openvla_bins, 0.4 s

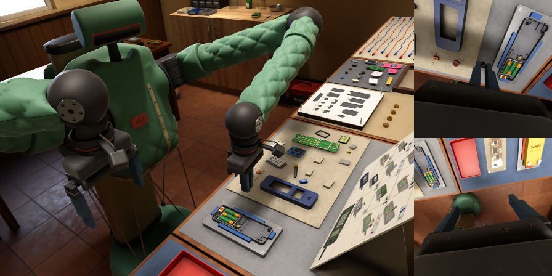R -171 113 594, 10 83 55, -57 50 -65, 110. L 110 130 872, 11 82 56, -57 51 -65, 10. Camera 659, -11 -83 -54

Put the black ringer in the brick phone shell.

128 128 128 128 128 128 255 72 158 107 129 134 132 18
